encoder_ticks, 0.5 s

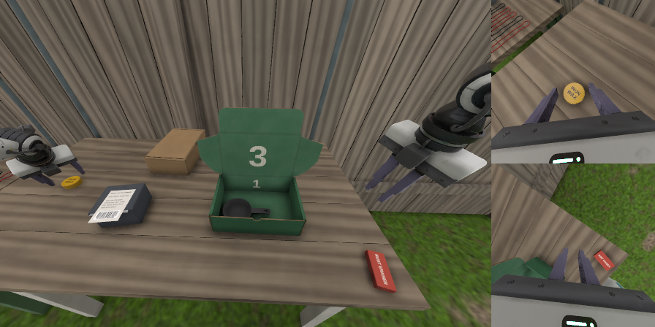R joints 121 68 -107 113 -82 89 -70, 440 -327 162, 18 0 -98, -90 -41 -16, 26. L joints 98 58 -123 49 -95 47 -132, 602 694 43, 38 43 -82, 75 -66 0, 78. Torso joints 291. Base. Camera 156 2 472, 78 1 -62, 2 -100 0
3422,2821,829,3338,1111,3060,1255,26,3168,2710,649,2602,963,2587,545,78,291,0,0,2048

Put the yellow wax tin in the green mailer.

3422,2821,829,3338,1111,3060,1255,26,3126,2700,653,2583,970,2554,552,78,292,0,0,2048
